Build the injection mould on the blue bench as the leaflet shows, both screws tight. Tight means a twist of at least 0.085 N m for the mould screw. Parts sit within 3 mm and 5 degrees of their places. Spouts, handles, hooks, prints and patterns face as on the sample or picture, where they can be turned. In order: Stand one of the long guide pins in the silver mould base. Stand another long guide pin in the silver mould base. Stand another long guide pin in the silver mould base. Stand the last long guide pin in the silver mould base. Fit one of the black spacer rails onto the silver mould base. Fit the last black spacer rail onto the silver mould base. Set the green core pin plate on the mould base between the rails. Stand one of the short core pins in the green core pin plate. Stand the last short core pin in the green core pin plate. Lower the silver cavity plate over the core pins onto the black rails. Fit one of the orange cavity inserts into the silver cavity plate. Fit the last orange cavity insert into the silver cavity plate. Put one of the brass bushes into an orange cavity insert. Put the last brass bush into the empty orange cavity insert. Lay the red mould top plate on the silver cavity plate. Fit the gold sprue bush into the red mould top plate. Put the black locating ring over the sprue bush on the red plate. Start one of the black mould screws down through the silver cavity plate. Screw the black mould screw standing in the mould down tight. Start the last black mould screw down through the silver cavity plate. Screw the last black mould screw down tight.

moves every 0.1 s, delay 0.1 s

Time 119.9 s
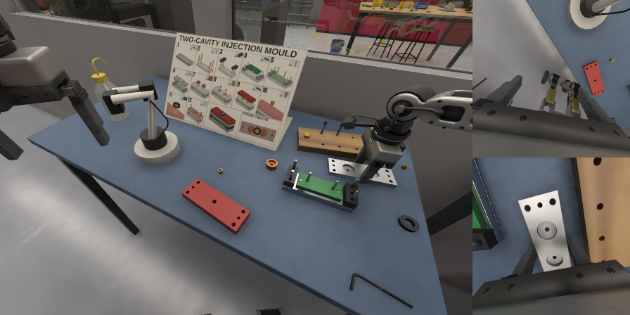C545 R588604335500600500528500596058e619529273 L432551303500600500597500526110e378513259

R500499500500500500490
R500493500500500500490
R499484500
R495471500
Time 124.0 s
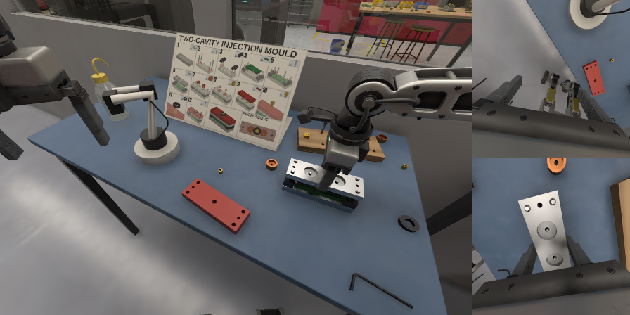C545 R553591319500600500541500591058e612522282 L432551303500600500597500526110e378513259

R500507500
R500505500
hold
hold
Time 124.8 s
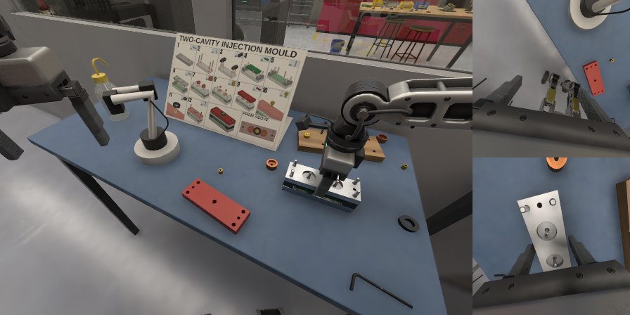C545 R553595320500600500541500591067e612523282 L432551303500600500597500526110e378513259

R500498499
R500492500
R499485501e499491499
R494479505500498500500
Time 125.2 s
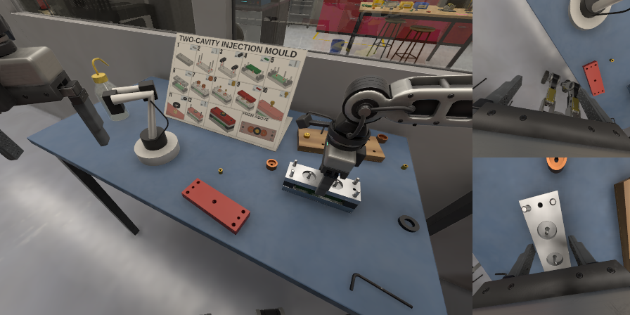C545 R552593320500600500541500591067e612523282 L432551303500600500597500526110e378513259

R487475512500496500495
R476479523500494500500
R466488532500493500487
R462501535
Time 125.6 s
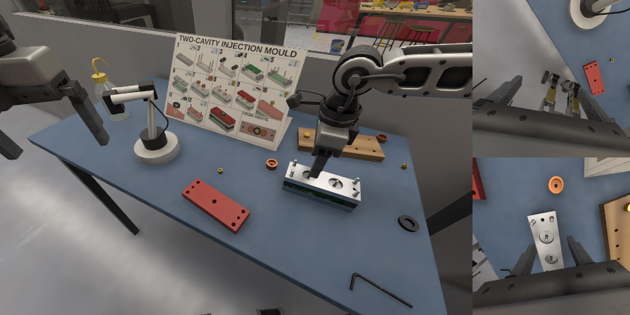C545 R545584327500600500534500594052e607518287 L432550303500600500597500526110e378513259

R463511533500502500500
R468519527500507500500
R474523520500510501500
R483520512500509501500e481508511
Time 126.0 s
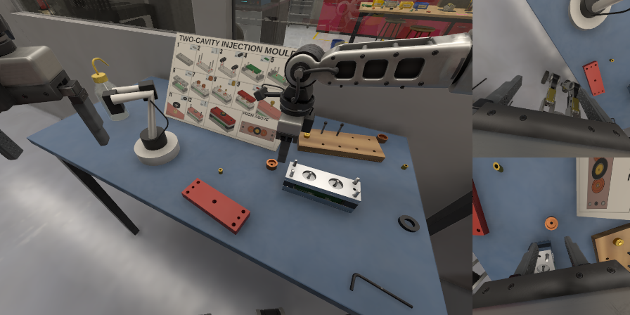C545 R530589339500600499538501592052e591519300 L432550303500600500597500526110e378513259

R490514507501506500500e488503506
R495507503
hold
hold
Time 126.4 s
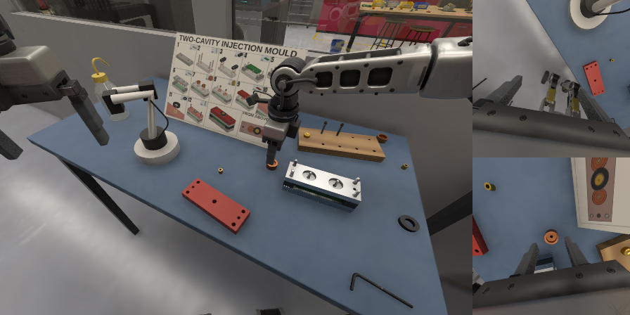C545 R526594342500600500545500589052e584521303 L432550303500600500597500526110e378513259

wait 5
R501499501
hold
hold
hold
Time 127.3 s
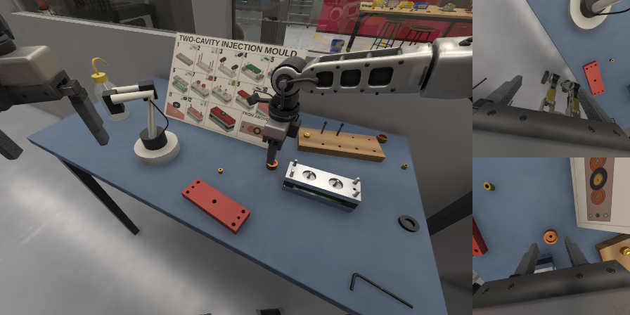C545 R526594342500600500545500589052e585521303 L432550303500600500597500526110e378513259

R500506500
R500512500
R500516500
R499516500
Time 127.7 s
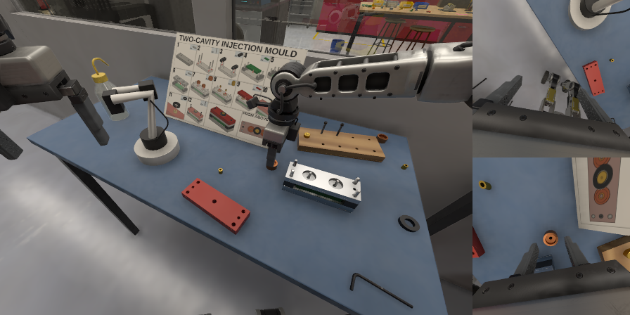C545 R526597342500600500545500589052e584523303 L432550303500600500597500526110e378513259

R500513500
R500509500
R500505500
hold
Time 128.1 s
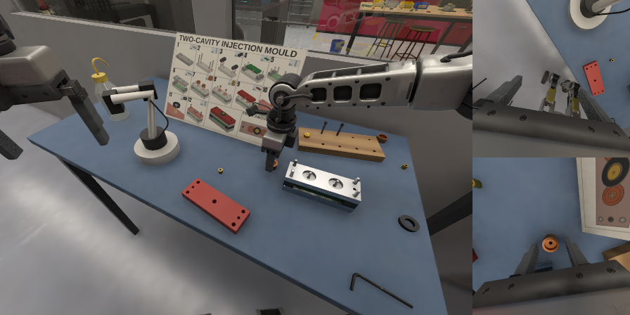C545 R526602342500600500545500589052e584525304 L432550303500600500597500526110e378513259

hold
R500500500500500500460
R500500500500500500460
R500500500500500500460
R500500500500500500470
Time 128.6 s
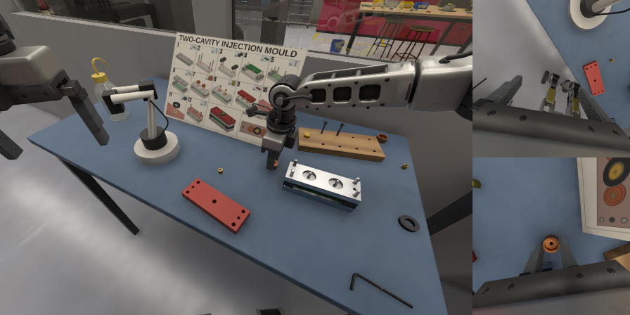C545 R526602342500600500545500589030e584526304 L432550303500600500597500526110e378513259

R500499500
R500493500
R501485499500501500500
R504474496500503500500
R508465492500506500500
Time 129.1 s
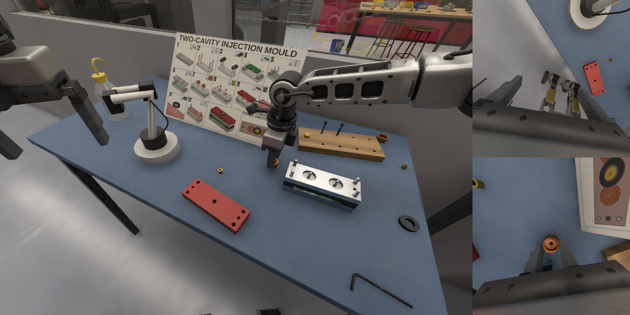C545 R527599342500600500545500589030e584524304 L432550303500600500597500526110e378513259

R514460484500508500500
R519461478499507500500
R522473475499498500500e527485480
R523487473500490500500
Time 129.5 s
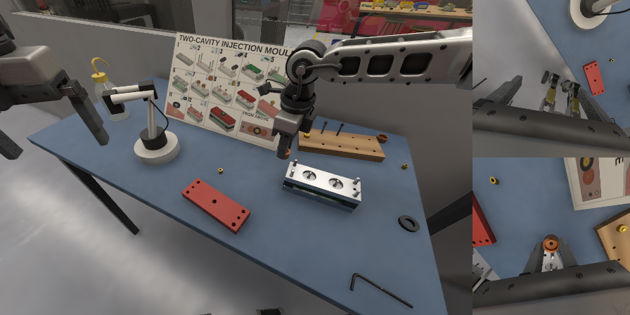C545 R532584336500600500554500584030e593517298 L432550303500600500597500525110e378513259

R525498474500490500500
R525502476
R519505483
R512507491
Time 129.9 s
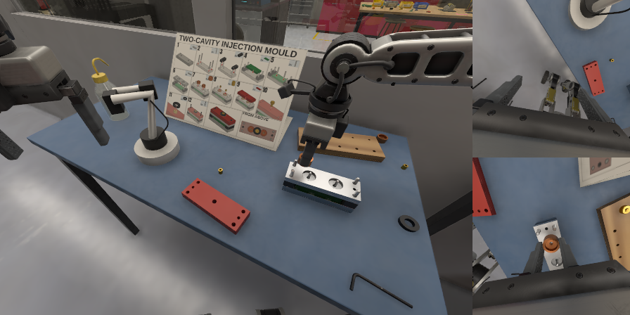C545 R542581325499600500544500590030e604516289 L432550303500600500597500526110e378513259

R505505496499501500500
hold
hold
hold
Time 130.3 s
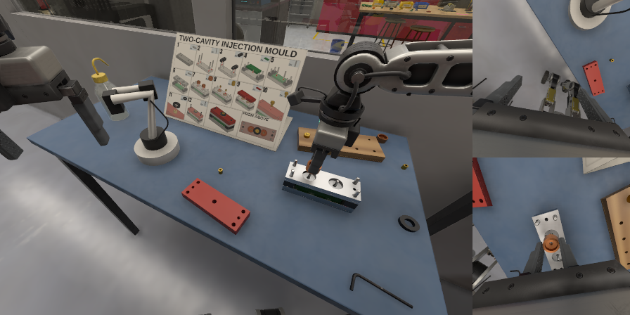C545 R545583322499600499545501589030e607517286 L432550303500600500597500526110e378513259

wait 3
R500505501501500499500
R500509502
R500509501500500499500
R500507501
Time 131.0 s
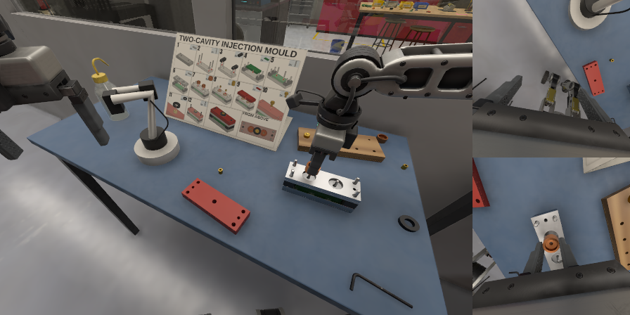C545 R545585323500600500545500589030e607518287 L432550303500600500597500526110e378513259

R500507500
R500507500
hold
R500501500
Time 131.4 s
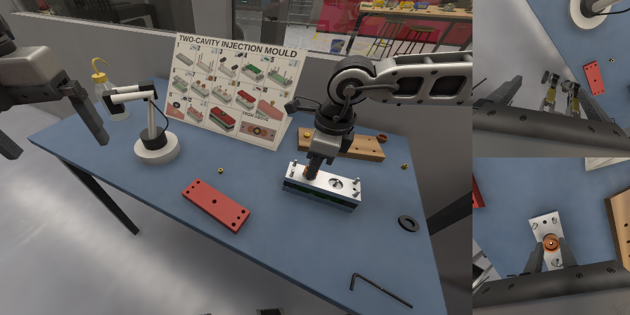C545 R545588323501600500545500589030e607519288 L432550303500600500597500526110e378513259

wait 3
R500500499
R500502499
R500504500
R500506500
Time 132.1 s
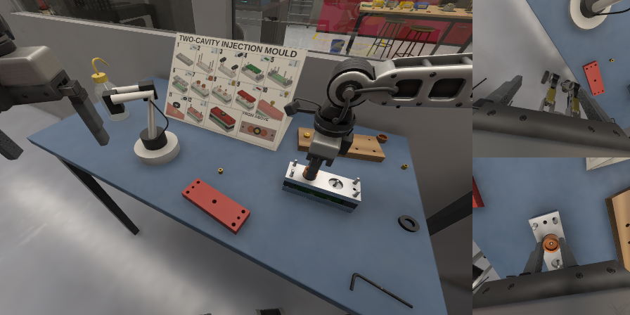C545 R545589323501600500545500589030e607519288 L432550303500600500597500526110e378513259

R500507500
R500507500
R500505500
hold
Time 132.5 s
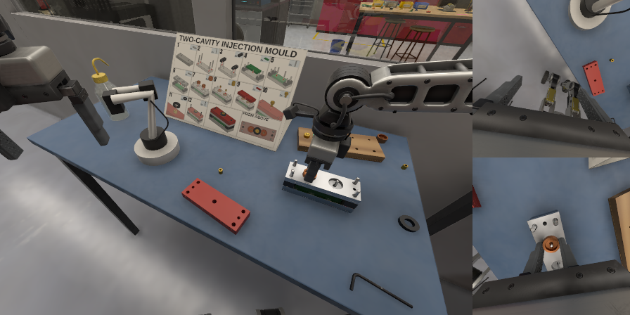C545 R545591323501600500545500589030e606520288 L432550303500600500597500526110e378513259

hold
R500503500500500500511
hold
hold
hold
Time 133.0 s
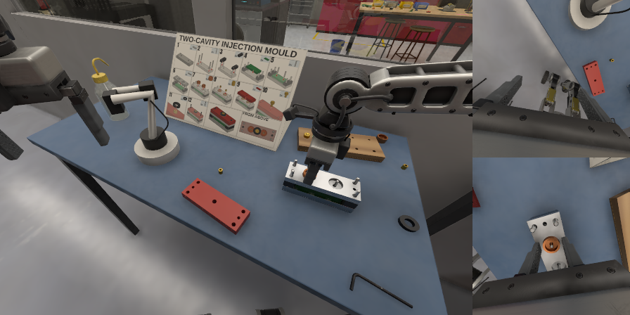C545 R545592323501600500545500589041e606521288 L432551303500600500597500526110e378513259

R500498500
R500491500
R503482502500499500500
R509474506500496499500e503489494
R520476513499492498500e505490492
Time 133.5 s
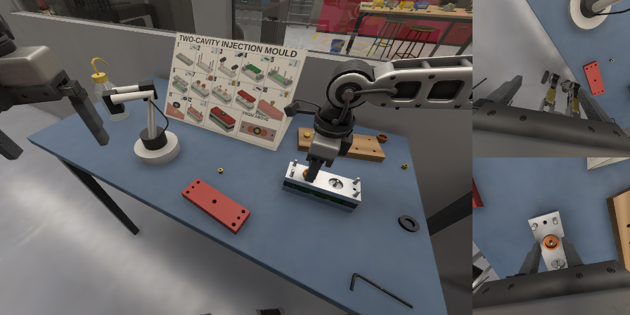C545 R546588323501600500545500589041e607519287 L432550303500600500597500526110e378513259

R533485520498487497500e507495491
R543495526498484497505
R546501528499483496500
R546505528500482495503
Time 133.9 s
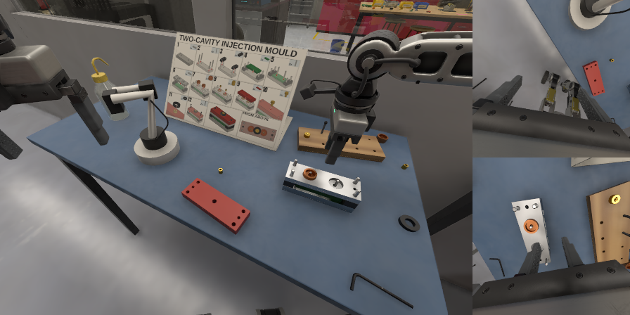C545 R559581331504600498529500596047e610517284 L432550303500600500597500526110e378513259

R545506528500482495500
R546505528500482495500
R546504528500482495500
R545505529500482496500
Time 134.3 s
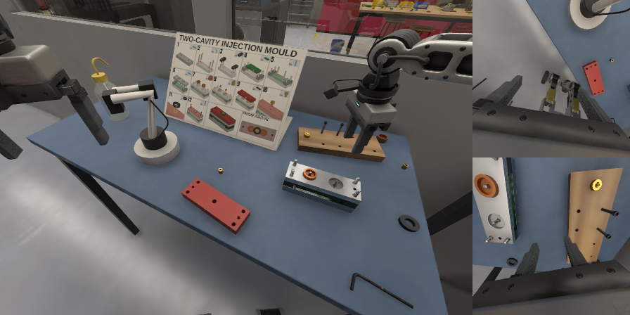C545 R578583343511599500503500600050e611520283 L432550303500600500597500526110e378513259

R545505529501482496500e496501506
R545504529501482495503
R545504530502482495500
R544505530502482496500
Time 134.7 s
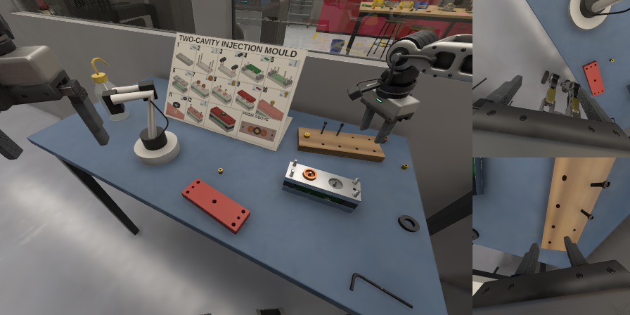C545 R598585355517599503477501597050e610521285 L432550303500600500597500525110e378513259

R544505530502482496500
R540508526502483496500
R532513522502486497500
R521515516502490498500
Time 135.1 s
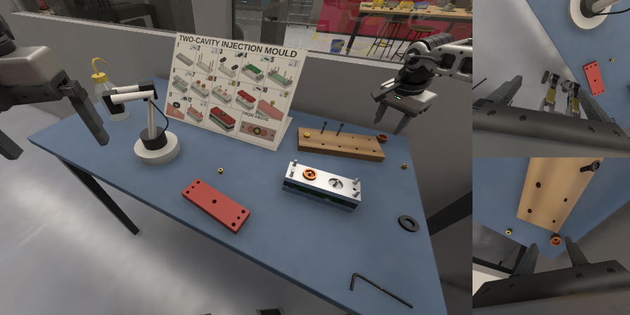C545 R617587367520597510453501588053e606525290 L432550303500600500597500526110e378513259

R511515509
R503510504501498499500
R500505502
R499501501
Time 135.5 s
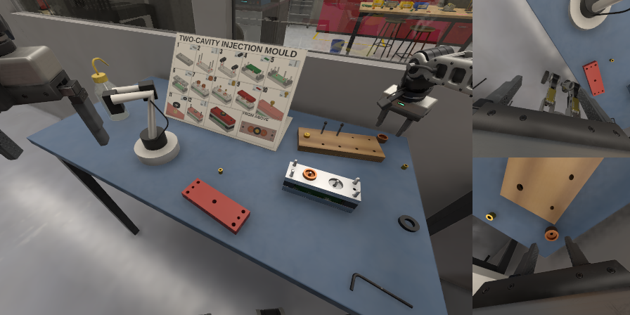C545 R623593371521597513445500584053e603529293 L432550303500600500597500526110e378513259

hold
hold
hold
R504504503
R507508505501501500500
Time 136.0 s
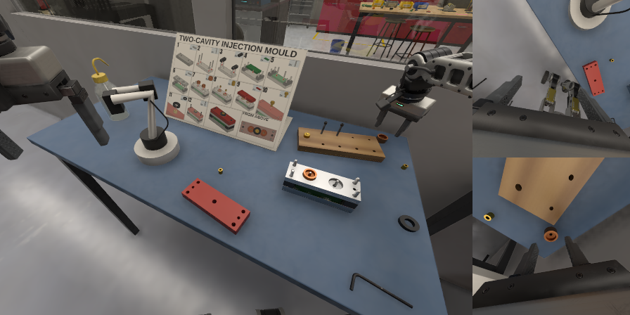C545 R623593371522597514445500584053e603530293 L432550303500600500597500526110e378513259

R505514504
R502517501
R500516500
R500511500
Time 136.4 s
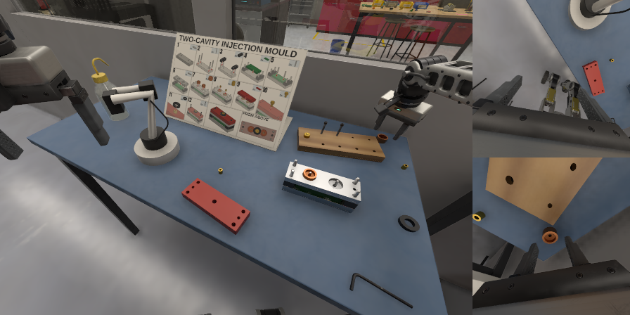C545 R625599373522597514446500584053e600533295 L432550303500600500597500526110e378513259

R500506500
hold
hold
hold
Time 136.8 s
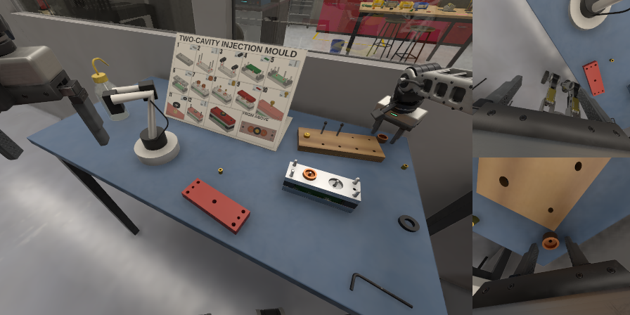C545 R625602373522597514446500584053e600535295 L432550303500600500597500526110e378513259

R500500500500500500460
R500500500500500500460
R500500500500500500460
R500500500500500500490
R500496500500500500490
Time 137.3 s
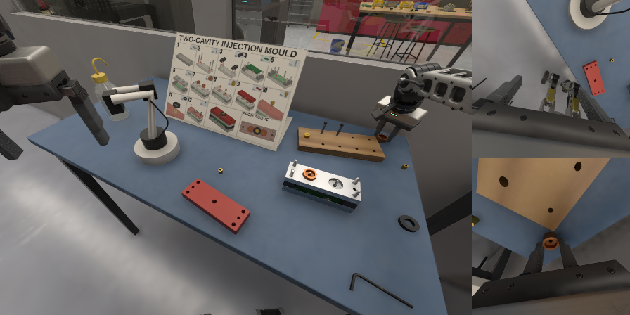C545 R625602373522597514446500584030e600535295 L432550303500600500597500526110e378513259

R500489500500500500490
R497479497
R490471491500501500500
R479470482500502500500
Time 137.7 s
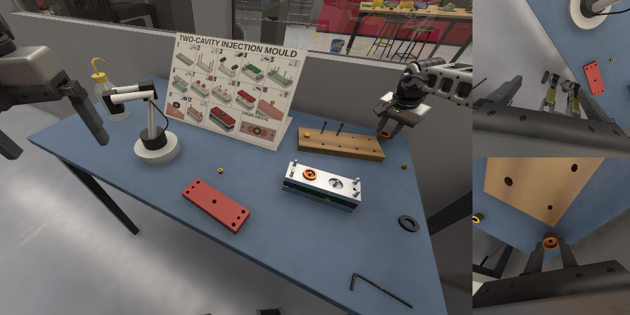C545 R625597372522597514446500584030e601532294 L432550303500600500597500526110e378513259

R468477472500504500500
R461485466499505500500
R459489464499505500500e517487477
R458490463499505501500e513489481
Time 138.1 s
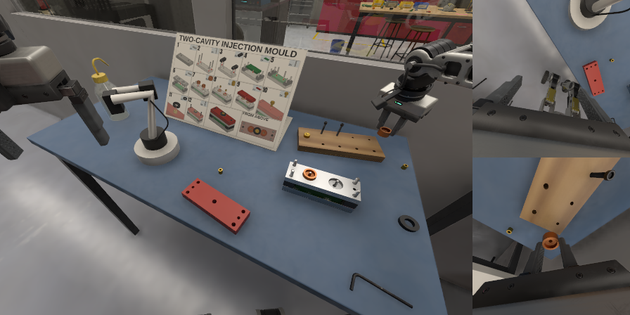C545 R612587362523596514450500587030e611524284 L432550303500600500597500526110e378513259

R458491463499505501500
R458491463499505501500
R457491463500505500500
R457491463499505500500
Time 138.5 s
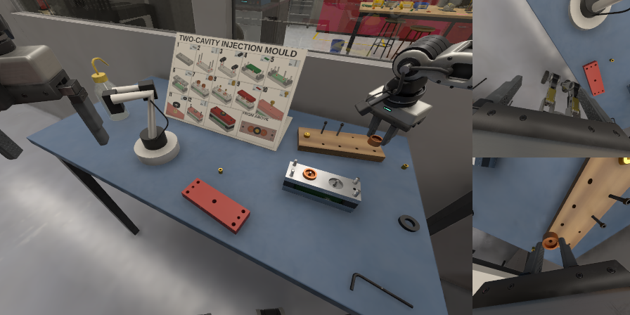C545 R595583346523597512456500590030e616520277 L432550303500600500597500526110e378513259

R458491464499505501500
R458492464499505501500e496491503
R457492463499505501500
R460495466499504500500
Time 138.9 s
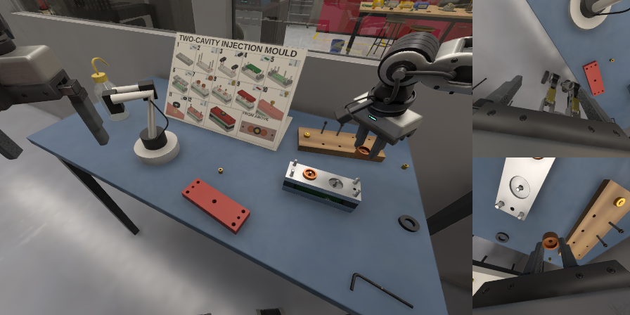C545 R577579330524597510463499593030e616518276 L432550303500600500597500526110e378513259

R465501471499504500500
R475508478
R486512488
R494510495500501501500
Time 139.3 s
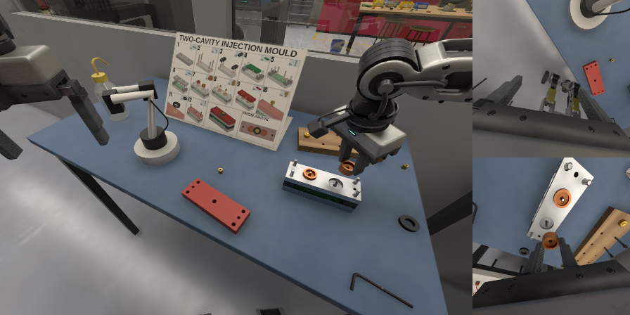C545 R563579318525597508468500595030e612516280 L432550303500600500597500526110e379513259

hold
hold
hold
hold
hold
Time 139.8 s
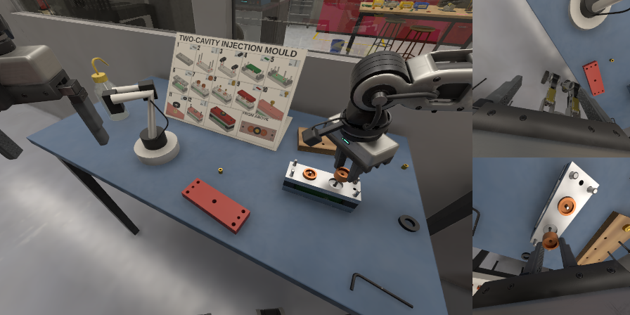C545 R561582317524597508469500595030e612517281 L432550303500600500597500526110e378513259

R500500500
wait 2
R499505500500500499500
R498509501
R498510501500500499500
R500508500
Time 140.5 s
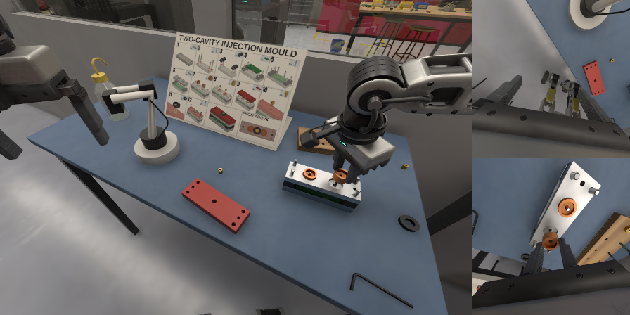C545 R561584317525597508469500595030e611517282 L432550303500600500597500526110e378513259

R500507500
R500506500
R500504500
hold
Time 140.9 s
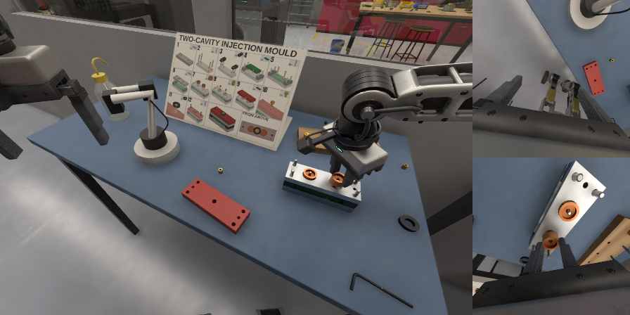C545 R560587317525596508469500595030e611518283 L432550303500600500597500526110e378513259

hold
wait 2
R500501500
R500502500501500500500
R500504499
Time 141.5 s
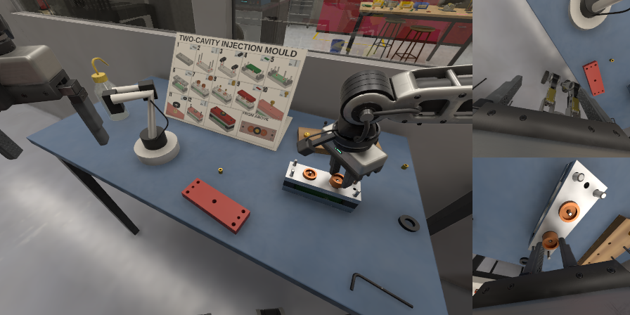C545 R561588317525596508469500595030e611519283 L432550303500600500597500526110e378513259

R500506499
R500508499
R500511499
hold
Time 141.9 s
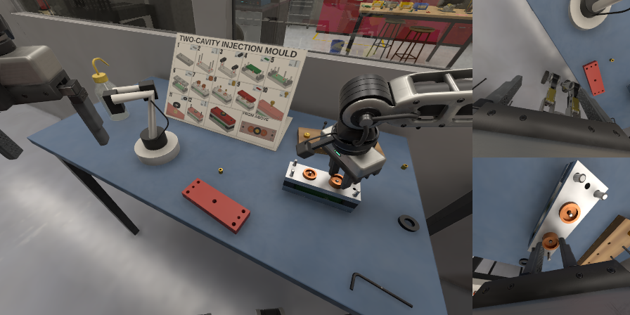C545 R560589317526596510469498595031e611519284 L432550303500600500597500525110e379513259

hold
hold
R501504500
R501501500498500500511
Re498496501
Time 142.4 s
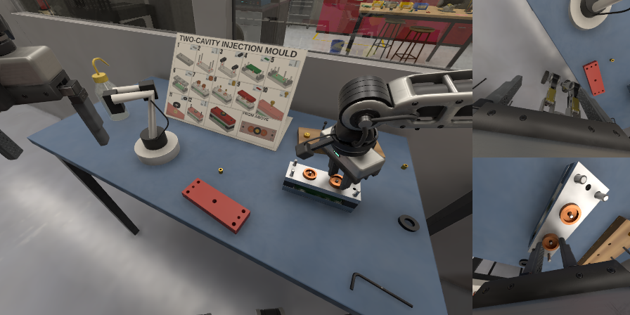C545 R560589317526596510469499595030e611519284 L432550303500600500597500526110e379513259

R500500500
hold
hold
hold
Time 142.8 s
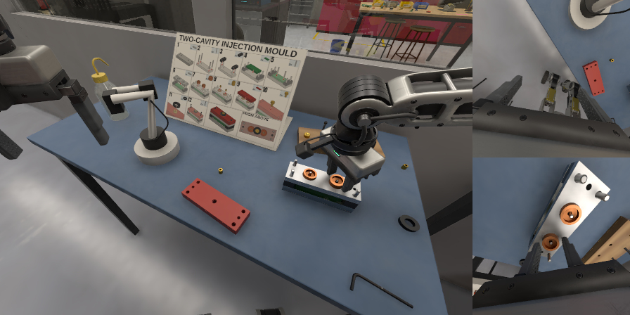C545 R560589317526596509469500595041e610518284 L432550303500600500597500526110e378513259

R500495500
R500490500500500501490
R500489500499500504500
R501491500498500507475
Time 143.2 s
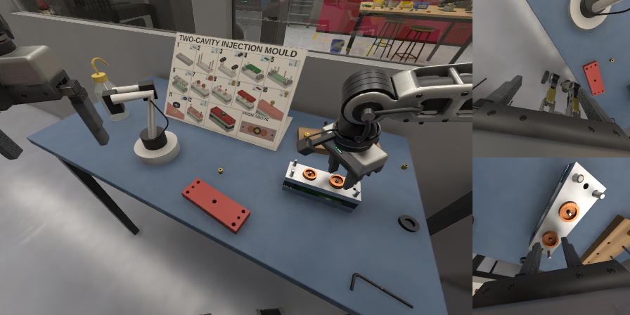C545 R560587317524597508469500595031e611518283 L432550303500600500597500526110e378513259

R501494500497500510500
R501497500496500512500
R501499500495500512500
R501500500496500510500
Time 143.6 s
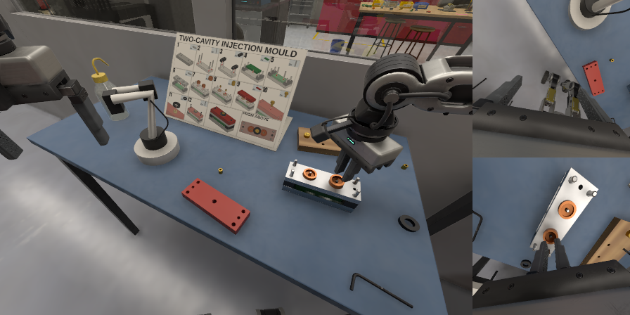C545 R561584317509599503469500595015e615519277 L432550303500600500597500526110e378513259

R500501500498500507500
R500501499499500504500
R500501499499500502500
hold
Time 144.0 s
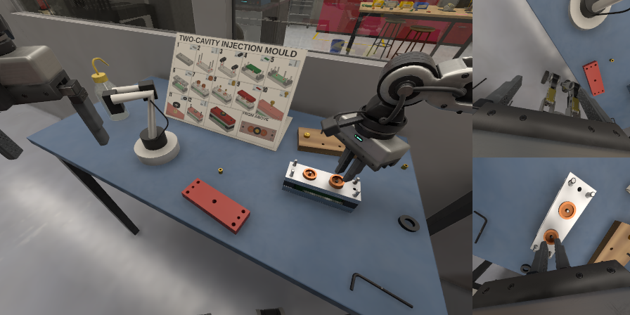C545 R561584316500600500469500595015e618521273 L432550303500600500597500526110e378513259

hold
hold
R500503501
R500507501
R500508501
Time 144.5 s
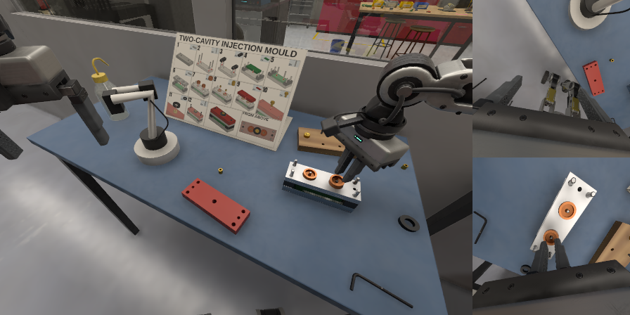C545 R561585317500600500469500595015e618522274 L432550303500600500597500526110e378513259

R500508500
R500508500
R500509500
R500512500
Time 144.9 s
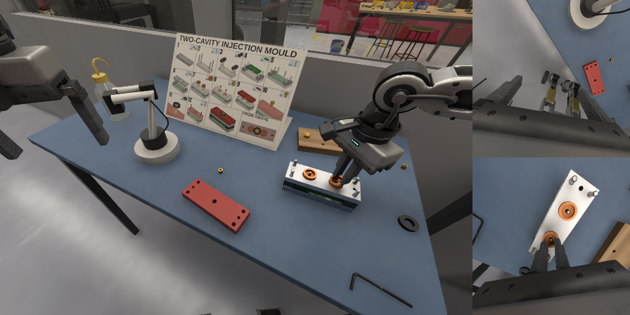C545 R561587317500600501469500595014e618523274 L432550303500600500597500525110e379513259

R500514500
R499508500500500500500
hold
hold
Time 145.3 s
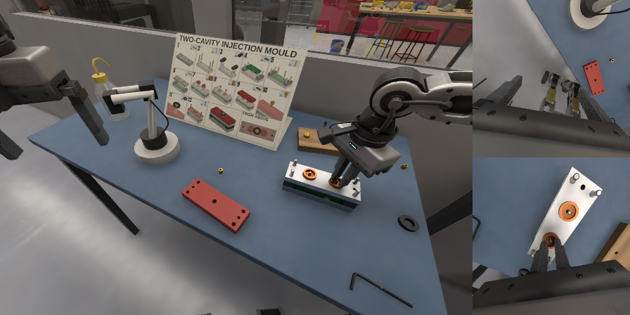C545 R561590317500600501469500595015e618523275 L432550303500600500597500526110e378513259

R500502500
R500499500
R500498500
hold
hold
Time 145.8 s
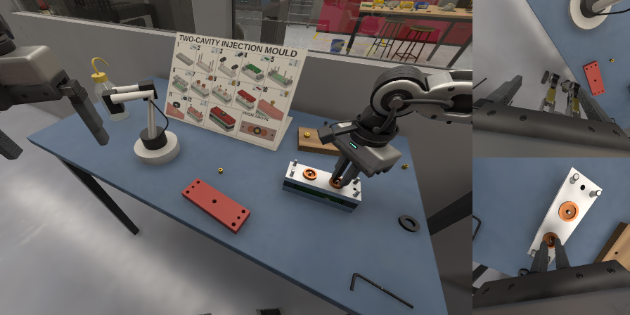C545 R561589317500600500469500595015e618523274 L432550303500600500597500526110e378513259

hold
R500494500
R498487500
R491480502
